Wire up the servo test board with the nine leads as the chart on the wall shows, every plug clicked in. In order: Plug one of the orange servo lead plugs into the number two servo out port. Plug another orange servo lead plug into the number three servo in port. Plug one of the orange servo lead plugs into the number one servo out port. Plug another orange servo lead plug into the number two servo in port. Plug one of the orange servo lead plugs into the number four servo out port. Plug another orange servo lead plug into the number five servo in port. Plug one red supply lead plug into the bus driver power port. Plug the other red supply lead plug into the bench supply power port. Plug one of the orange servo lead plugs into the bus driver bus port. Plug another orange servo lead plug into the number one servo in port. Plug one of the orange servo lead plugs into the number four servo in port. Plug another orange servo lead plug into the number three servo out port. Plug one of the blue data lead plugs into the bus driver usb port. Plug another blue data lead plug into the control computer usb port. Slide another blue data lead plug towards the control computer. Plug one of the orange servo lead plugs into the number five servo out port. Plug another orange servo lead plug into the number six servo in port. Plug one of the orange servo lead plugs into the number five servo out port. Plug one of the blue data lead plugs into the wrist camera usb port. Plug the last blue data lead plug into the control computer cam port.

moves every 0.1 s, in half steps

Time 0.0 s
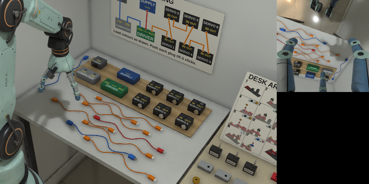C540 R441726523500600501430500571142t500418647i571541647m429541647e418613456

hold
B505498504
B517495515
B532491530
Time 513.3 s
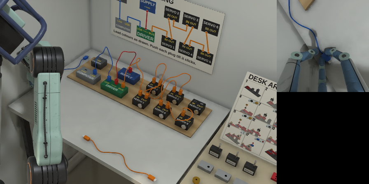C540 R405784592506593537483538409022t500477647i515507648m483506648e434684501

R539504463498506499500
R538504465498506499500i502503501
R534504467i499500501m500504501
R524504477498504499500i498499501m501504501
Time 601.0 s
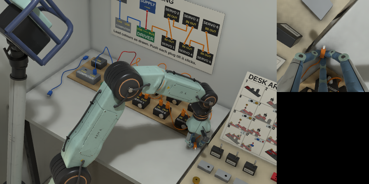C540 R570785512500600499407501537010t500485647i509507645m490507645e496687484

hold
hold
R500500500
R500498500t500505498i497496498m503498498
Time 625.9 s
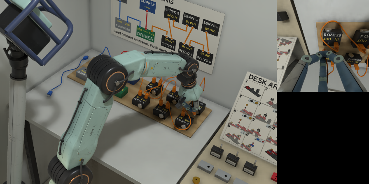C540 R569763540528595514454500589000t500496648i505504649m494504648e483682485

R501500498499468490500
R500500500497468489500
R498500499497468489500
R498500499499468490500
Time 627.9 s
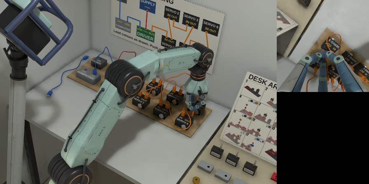C540 R570762541503600493409506542000t500496648i505504649m494504648e497692494

R504502505488494509500
R502502501496498502500
R498500499
hold
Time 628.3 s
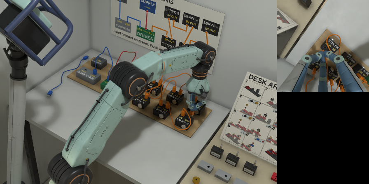C540 R570762541501599490409505540000t500496648i505505649m494504648e500696496

hold
R502500501492490505500
R502500504487480511500
R503502507484478511500
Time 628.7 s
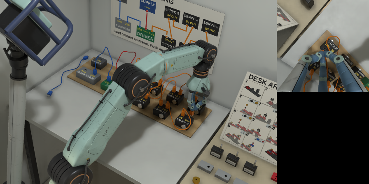C540 R570762541497599483405503531000t500496648i505505649m494504648e502699499

R501502505485478509500
R502502504485476509500
R502502504484476511500
R501504505484478511500
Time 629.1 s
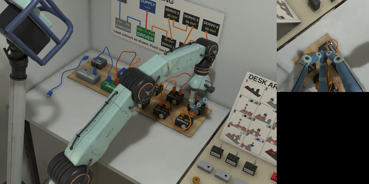C540 R570762542494596471401498515000t500496648i505505649m494504648e507708504

R500504504485480509500
R499502502489486507500
hold
hold
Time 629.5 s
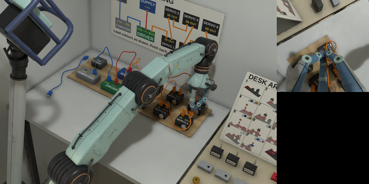C540 R570762542493593465400495507000t500496648i505505649m494504648e510714508

hold
hold
R498502499502492501500
R498504496502482504500
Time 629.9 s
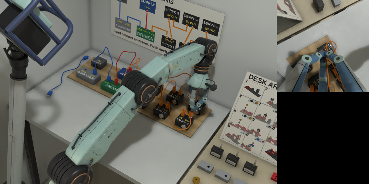C540 R570762542493593465400494502000t500496648i505505649m494504648e509713508

R496504495502478504500
R498502496501480503500
R497502498501488503500
hold
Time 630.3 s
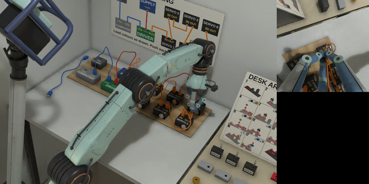C540 R570763541495593465401491491000t500496648i505505649m493504649e507710507

hold
hold
R499500502
hold
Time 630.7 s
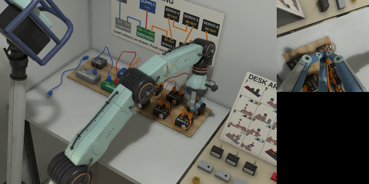C540 R569763541495594465401491491000t500496648i505505649m493504649e507710507

R500504500
R500506500
R500506500
R501506498
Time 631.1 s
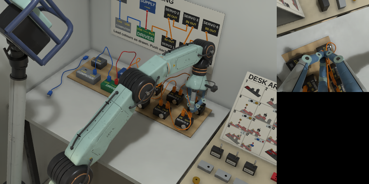C540 R569764541495594465401491491000t500496648i505505649m493504649e507710507

R501506498
hold
hold
hold
R500498500
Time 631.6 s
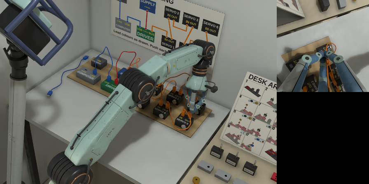C540 R569764541495594465401491491000t500496648i505505649m494504648e507710507

R500496500
R501496503
R501498503
R502498504
